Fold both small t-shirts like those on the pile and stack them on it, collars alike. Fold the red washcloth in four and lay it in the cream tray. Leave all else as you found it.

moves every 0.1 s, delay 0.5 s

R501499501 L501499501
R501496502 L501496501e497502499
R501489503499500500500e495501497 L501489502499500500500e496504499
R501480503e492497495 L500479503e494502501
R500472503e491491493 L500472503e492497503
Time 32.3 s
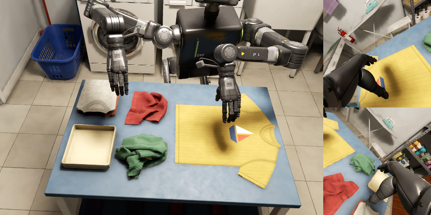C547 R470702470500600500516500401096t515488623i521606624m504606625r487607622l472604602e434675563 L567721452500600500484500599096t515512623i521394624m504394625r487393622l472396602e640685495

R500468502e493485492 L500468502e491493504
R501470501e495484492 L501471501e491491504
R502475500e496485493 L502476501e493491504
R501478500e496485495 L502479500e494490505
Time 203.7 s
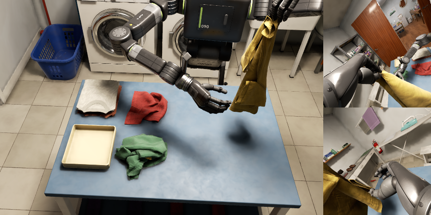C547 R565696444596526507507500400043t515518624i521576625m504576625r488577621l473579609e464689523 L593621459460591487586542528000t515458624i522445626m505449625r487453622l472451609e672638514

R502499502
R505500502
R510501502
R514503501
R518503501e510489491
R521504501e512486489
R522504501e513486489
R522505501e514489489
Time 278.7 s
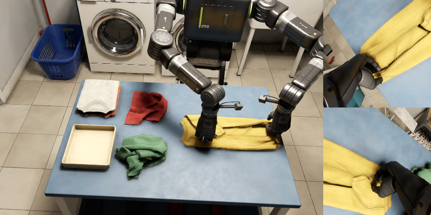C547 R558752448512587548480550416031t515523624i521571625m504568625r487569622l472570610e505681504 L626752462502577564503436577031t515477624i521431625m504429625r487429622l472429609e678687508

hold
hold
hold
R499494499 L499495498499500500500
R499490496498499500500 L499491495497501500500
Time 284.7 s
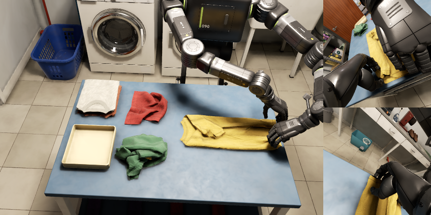C547 R631753469500600500599500485034t515522624i522571626m504571625r487572622l472574609e540696510 L629753437499600500600501500033t515477624i521429625m504429625r488429621l472426610e674696507

L500502501
Ri499500499m500501501 Lm500499501
R498502501 Li500498501
Ri499500500m499501502
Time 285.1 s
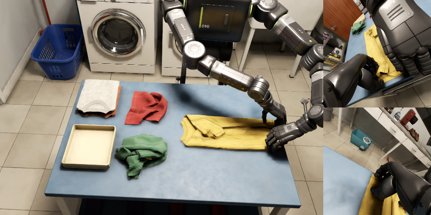C547 R631758469500600499599500485034t515522624i522571626m504571624r487572622l472574609e541698511 L628758437499600500600501500033t515477624i521430625m504429625r488429621l472426610e673698507

Rt500501500r500497500l500498500
Rt501514497i500493499m500498500r500495500l500495500 Lt500495500i500504500m500505500r500505500l500504500
R496502501t503530490i500485496m501494498r500495500 L498502501i500505500
R494502501t505542480i500477492m501488496r500496500l500496500 L497502501i500505500m500505500r500505500l500504500
R494502502t504532483i500481493m500489497r500496500l500496500 L497502501t500496500i500505500m500505500r500505500l500505500e500497499
R495501502t503519490i499485494m500491498r500496500l500496500 L498502501t500496500i500505500m500505500r500505500l500505500
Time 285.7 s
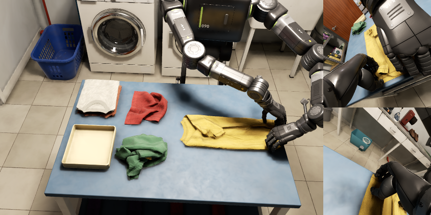C547 R631758469501600499599499485033t515522624i520571625m504570624r487572622l472574609e541698511 L628757438499600500600501500033t515477624i521430625m504429625r488429621l472426610e672698507

R495500502t503519490i499483494m500494499r500496500l500495500 L498502502t500496500i500504500m500505500r500505500l500506500
R495500501t503519489i499481493m500494499r500496500l500495500 L498502502t500496500i500505500m500505500r500505500l500506500
R495500501t504520488i500479492m500493499r500496500l500495500 L497502501t500496500i500505500m500505500r500505500l500506500
R495500501t504521487i499478491m501493498r500496500 L497502501t499496500i500505500m500505500r500505500l501506500
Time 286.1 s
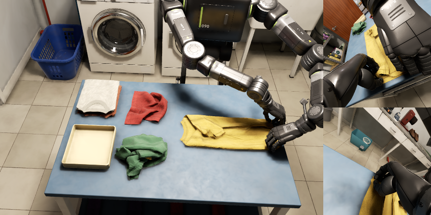C547 R630758469500600499599500485000t517550616i521560623m504560621r487565622l472567609e540699510 L627758437499600500600501500022t515472624i521435625m504435625r488435621l472432610e672698506

R494500501t503522486i499477491m501493498r500496500l501497500 L498502501t499495500i500505500m500506500r500505500l501506500
R494500501i500476490m501494498l501497500e497497498 L498502502t500494500i500505500m500506500r500505500l500506499
R495501501t505522486m501493498r500498500 L497503501t500493500i500506500m500506500r500505500l500506499
R495501501t504522486i503474489m501493498r500498500l500498500 Lt500493499i500506499m500506499r500505500l500506500
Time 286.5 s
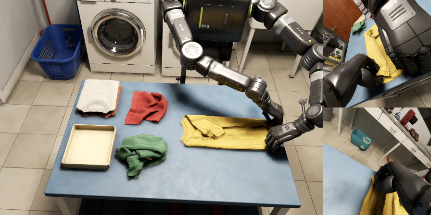C547 R629758469500600499599500485000t517551617i520560624m504557622r487560622l472562609e538699510 L626757437499600500600501500013t516468624i521440625m504440626r488441622l472439610e672697506

Rm500493498r500498500l500498500 L498503502t500494499i500507499m500506499r500505500
Rt503522486i500473488m500494498r500497500l500498500 Lt501487496i499506498m500503498
Ri500472488l500498500 Lt503469487i498515494m501507496
Rt504521486m500496498r500498500l500498500 Lt506454475i497523488m501511493
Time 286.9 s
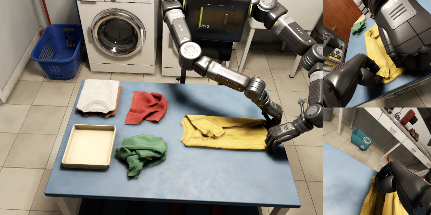C547 R627758469500600499599500485000t517554616i519561625m505554622r487556622l473557609e536698509 L625757437499600500600501500003t515465625i521446626m504448626r488448622l472447609e672697506

Rm500496498r500498500l500498500 Lt508451470i497526486m501513493
Rt504522485i498473487m500495498
Rl500499500
Ri498472487r500499500l500499500 Lt507452470
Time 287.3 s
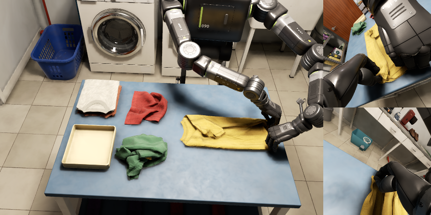C547 R627758469500600499599500485000t517556616i522559625m504549621r487553622l473555609e536698509 L624757437499600500600501500000t514464626i521448626m504451625r488452622l472451610e672697506

Rt505523484r500499500 Li496527485
Rl500499500
Ri498472487m501496498r500499500
R498499501500499500500 L500500502
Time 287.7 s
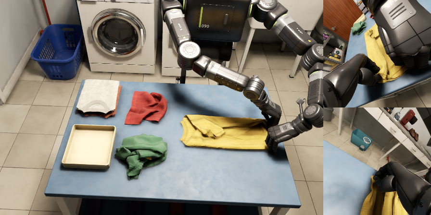C547 R627758469500600499599500485000t516556617i522559626m504547621r487551622l473552609e536698509 L624757437499600500600501500000t515460625i522448626m504452625r488453622l472451609e672697506

R497496501 L499497502500500499500
R496491501 L498492501
R495485501500500499500i498471486 L497487501i496528485
R493480501500500498500 L495480502500499498500m502513492
R491476501500500497500 L493476502
R489474500 L490474502500499498500
R488475501500500498500 L489474501
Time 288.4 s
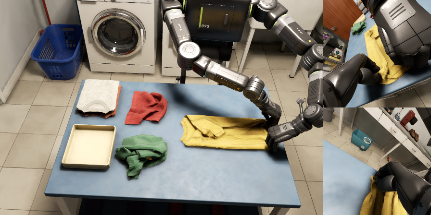C547 R626757469500600500599500486000t516557617i521559626m505547621r487550622l473552609e535698509 L624757437500600500600500500000t515460625i522447626m504452625r488453622l472451609e672697506

R488476501499500498500e483488495 L488475501500499498500i496529485
R487476502499499497500e482489495 L487476501
R485477501500499497500r500501500l500501500e482490496 L486477502500499498500
R483478501500500497500 L485477502500499498500
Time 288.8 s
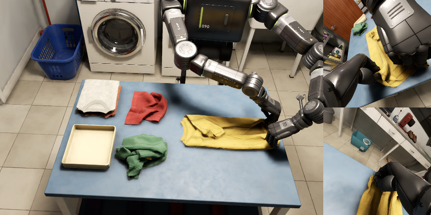C547 R624750469503600500599497486000t516557617i521559626m505547621r487550622l473552609e529695507 L623750438502600500600498501000t515459625i522447626m503452625r488453622l472451609e673693506

R482479501500500498500t505522484 L483478502500499498500
R482479502500500498500t503515489i498476490m500498499 L482480502500499498500e493487493
R480481502500499498500t502508494i499481493m500501501 L480481502500499498500e492488493
R479482502500499497500t500501498i499485496m500503502 L479482502
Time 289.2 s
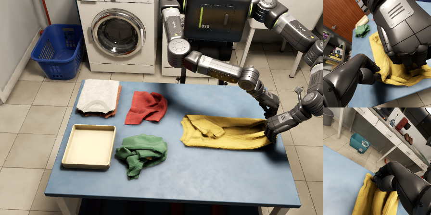C547 R620741469506600498599494486000t516557617i521559626m505547621r487550622l473552609e521690505 L618741438504600500600496502000t514459625i522447626m503452625r488453622l472451609e672690504

R480485502t499494501i498491498m500504502 L480485502500500498500
R483487502500500498500t498487504i498497500m499506503 L483487501
R487491502 L486489501500499499500
R490493502500500499500t498491503 L490493502
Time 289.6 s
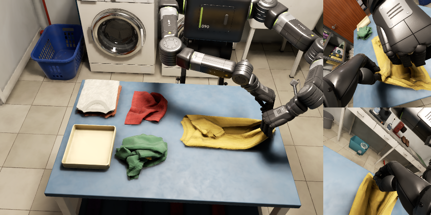C547 R613733469509600499599491486000t516556617i523559626m504547621r487551622l473553609e513687504 L612733438507600500600493503000t514459625i522447626m503452625r488453622l472451609e670685502

R494495501t499490503i500500501m500501501 L494495502
R497497501t499494502i500497500m500497501 L497497501
Rt500496502
hold
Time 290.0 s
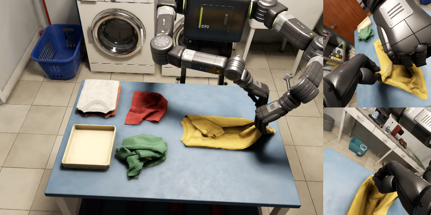C547 R606728470512599498598488487000t516548619i522556627m504551624r487551622l473553609e506687505 L605728438509600500600491504000t514459625i522447626m503452625r488453622l472451609e667683500

Rt501500501
R500500502t500498501i500508501m500509500r500508500l499508500 L500499501
R502501502t500492501i499512500m500514500r501511499l499512500 L502501501
R505503502500500501500t501488501i499516499m501514500r501514500l500517500 L505503501
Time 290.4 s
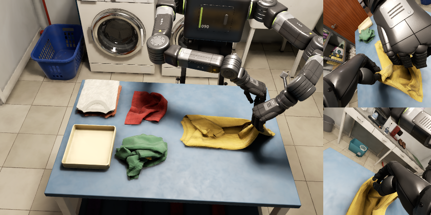C547 R604727470513599498598487487001t514537622i522554627m504552626r487551622l473553609e504686505 L603726438509600501600491505000t514459625i522447626m503452625r488453622l472451609e666683499

R509504501500500502500t501484500i500518499m501515500r500515500l502513501 L509506501500501501500
R513506501500501503500t500487500i500515499m500515500r500517500l501513500 L512508501
R516508501500501503500l500510500 L516511501500501502500
R517510502500501503500t500496500r500506500 L517513501499501502500
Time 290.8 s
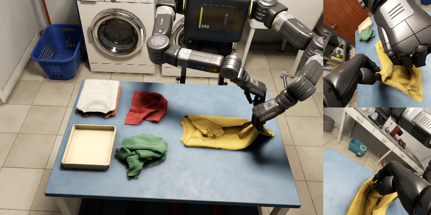C547 R604727470513599499598487487005t514535624i522556627m504555625r487555622l472557609e505687505 L603726438509600500600491505000t514459625i522447626m503452625r488453622l472451609e666683499

R517511502500501503500 L517515501499501502500
R516511501500501503500 L516516501500501502500
R516511501500500503500 L516516500500501502500
R515512501500500503500e523500501 L515517500500501502500
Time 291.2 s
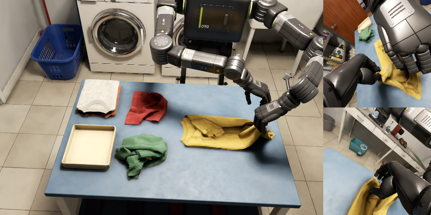C547 R609730470509600499599491486044t515518624i521577625m504576626r488577622l473577610e510687504 L608730438507600501600493503000t514459625i522447626m503452625r488453622l472451609e668685501

R515512502 L514517501
R513512501500500502500 L514518501500501501500
R512512501 L513519501500501501500
R511512501500500501500 L512520501500501501500e501507503
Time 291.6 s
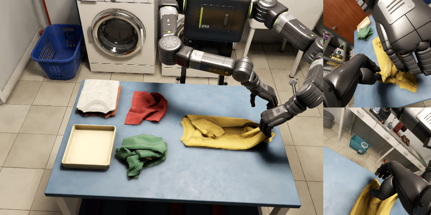C547 R615734470505600499599495485046t515516624i521578625m504578626r488578622l472580610e519688504 L614736438504600500600496502000t514459625i522447626m503452625r488453622l472451609e671688503

R511512501500500501500 L511520501500501501500e500507502
R509512501 L510519501e500507502
R508510502500500501500 L507517501500500501500e499508501
R505508501 L505514501500500501500
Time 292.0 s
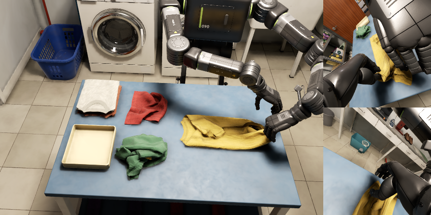C547 R621739470502600500599498486046t515516624i521578625m504578626r488578622l472580610e526689505 L620743438502600500600498501000t514459625i522447626m503452625r488453622l472451609e673692505

R504505501 L504510500
R502504501 L502506501
L501503501
hold
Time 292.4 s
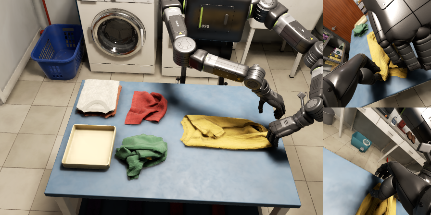C547 R625744470501600500599500486046t515516624i521578625m504578626r488578622l472580610e532691506 L624751438501600500600499500000t514459625i522447626m503452625r488453622l472451609e673695506

hold
hold
R498499498499500500500i500499500
R498499494497500500500 L499499501502500500500
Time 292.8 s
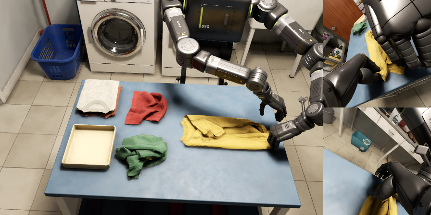C547 R627747470500600500599500486046t515516624i521578625m504578626r488578622l472580610e534692507 L626755437500600500600500500000t514459625i522447626m503452625r488453622l472451609e673696506

R498499489496500501500 L499499501503500500500
R497500486494500501500 L499499500505500500500
R496503482493500501500 L500499500506500500500
R496507480492500501500 L499499500508500500500
R497513483494500501500 L499499500508500500500
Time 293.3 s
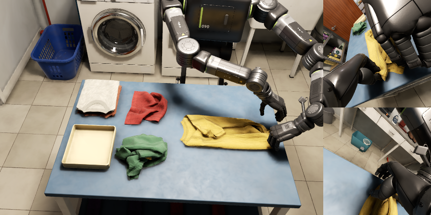C547 R627747469500600499599500486046t515516624i521577625m504578626r488578622l472580610e534692507 L626755437500600500600500500000t514459625i522447626m503452625r488453622l472451609e672696506

R498518489496500500500 L499499500507500500500
R499520494497500500500
R499518498 L499498501503500499500
R500513500
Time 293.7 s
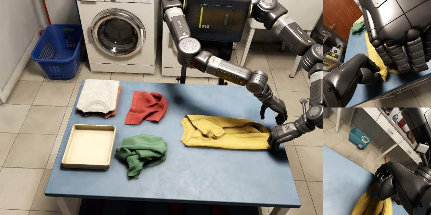C547 R626748461498600490599500486046t515516624i521577625m504578626r488578622l472580610e536692508 L626756437500600509600500500000t514459624i522447626m503452625r488453622l472451609e668696503

R499509501t500501500
R499505501
hold
R498503501
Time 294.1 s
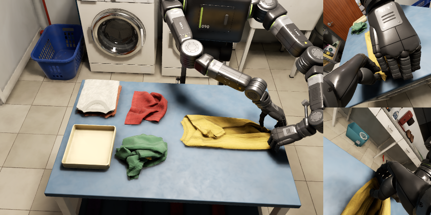C547 R625755458498599486599500486046t515516624i521577625m504578626r488578622l472580610e539696509 L626756437499599516600501500000t514459624i522447626m503452625r488453622l472451609e663696500

hold
Rt502502500
hold
hold
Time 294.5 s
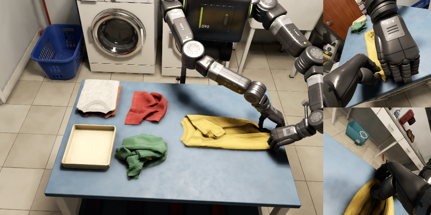C547 R626758458498599486599500486047t514515624i521577625m504578626r488578622l472580610e540697510 L626755437500599517600500500000t514459624i522447627m503452625r488453622l472451609e662696500

Rt502502501
hold
Rt502503501
Rt502503500
Rt501506500i500496501m500495500r500495500l500497500
hold
Ri500495500m500495500r500495500l500496500
Rt501506500i500493500m500495500r500495500l500497500
Rt501502500i500493500m500495500r500495500l500496500
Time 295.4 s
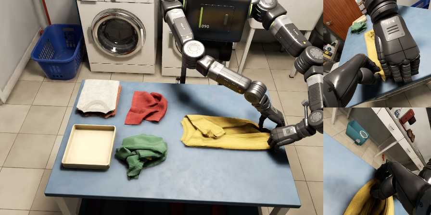C547 R626758457497599486599501486046t514516625i521577625m504578626r488578622l472580610e540697510 L626755437500599517600500500000t514459624i522447626m503452625r488453622l472451609e662696500

Ri500494500m500494500r500495500l500496500
Ri500493500m500494500r500495500l500496500
Ri500493500m500494500r500495500l500496500
Ri500493500m500494500r500495500l500495500
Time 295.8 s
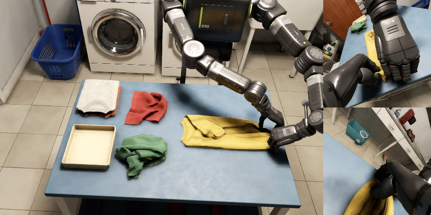C547 R625758458497599486599501486039t514517625i521571626m504571626r488572622l472576610e540697510 L626755437500599517600500500000t514459624i522447626m503452625r488453622l472451609e662696500

Ri500493499m500494499r500495500l500495500
Ri500493499m500494499r500495500l500494500
Ri500494500m500495500r500495500l500494500
Ri500495500m500496500r500495500l500494500
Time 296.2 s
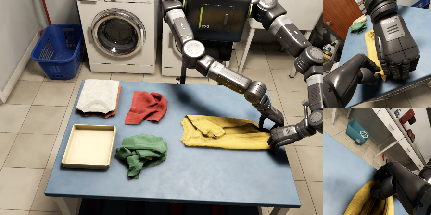C547 R626758458497599486599501486030t514516625i521561626m504563626r488564622l472570610e540697510 L626755437500599517600500500000t514459624i522447626m503452625r488453622l472451609e662696500

Ri500494499m500495500r500495500l500494500
Ri500494498m500495500r500495500l500494500
Ri500496499m500495500r500495500l500494500
Rm500495500r500494500l500494500
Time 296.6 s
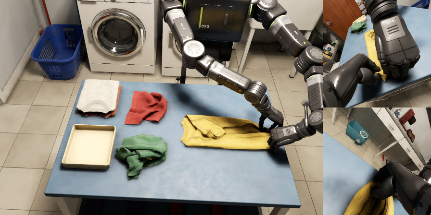C547 R626758458497599486599501486024t514516625i521554626m504557625r488559622l472563610e540697510 L626755437500599517600500500000t514459624i522447627m503452625r488453622l472451609e662696500

Rt501515498m500498499r500494500l500493499
Rt503534491i498489495m501494496
Rt506548481i497480489m501490494
Rt507543478i498479487m501488494
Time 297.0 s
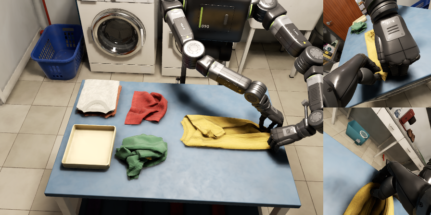C547 R626758458497599486599501486017t514517625i521547624m504551625r488553622l472556610e540697510 L626755437500599517600500500000t514459624i522447627m503452625r488453622l472451609e662696500

hold
Rt507542478i497478487m500488494
Rt507543477i497478487
hold
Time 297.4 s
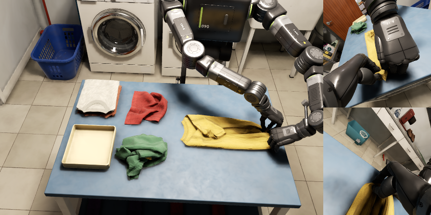C547 R625758457497599486599501486000t514531623i518545624m505546623r488547622l472549609e540697510 L626755437500599517600500500000t514459624i522447626m503452625r488453622l472451609e662696500

Rt507543477
Rt507543477
hold
Rt507543476
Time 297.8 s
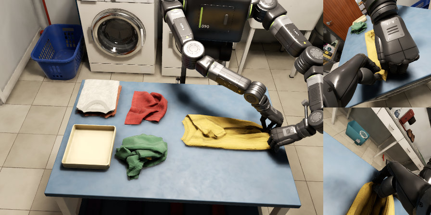C547 R625758457498599486599500486000t514532623i521546624m504547625r488547622l472549609e540697510 L626755437500599517600500500000t514459624i522447626m503452625r488453622l472451609e662696500

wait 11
R499500504
R499498506501500499500e498497498 L500499501498500500500
R499496510502500499500t507543476 L500499502497500500500
R500494513503500499500 L500499502496500500500
R500494517504500500500 L499499502495500500500
R500494519504500500500 L499499502494500500500
R500495519504501499500 L499499502495500500500
R501497517503500499500m502487492 L499498502496500500500
